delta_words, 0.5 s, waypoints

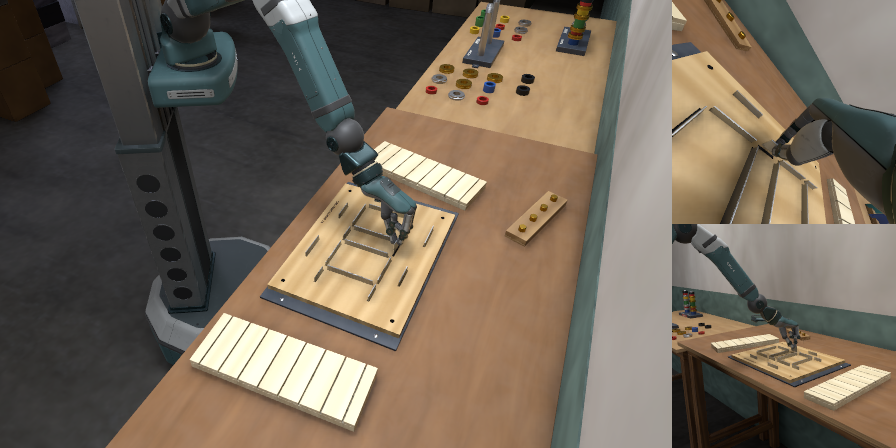R 125 718 761, 3 97 -24, 83 -16 -54, 0, tips 15 42 124, 16 54 125, 7 45 63. Base. Camera 769, 0 66 75, 100 0 0

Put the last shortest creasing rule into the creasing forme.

R down 12 tipaway 0t502510496i502490496m500500500 B500500499
